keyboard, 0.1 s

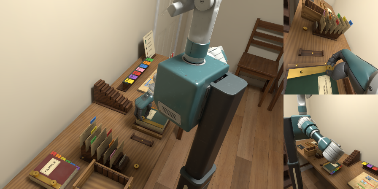R 86 877 967, 2 100 -1, -85 1 -52, 13, tips 16 31 125, 24 59 125, 7 60 125, -10 42 56, -22 41 51. Base. Camera 955, 6 60 80, 100 -9 0

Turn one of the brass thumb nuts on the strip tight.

> e9 x13
